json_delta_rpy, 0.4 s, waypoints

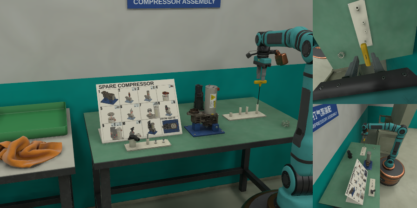R 584 -203 976, 0 -1 -100, 98 -18 0, 36. Camera -814 1163 1444, 85 -42 -32, -44 -90 0

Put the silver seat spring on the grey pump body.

{"arm": {"position": {"x": -69.3, "y": -5.2, "z": 10.4}, "rotation": {"roll": -4.8, "pitch": 0.5, "yaw": 19.1}, "grip": 0.55}}
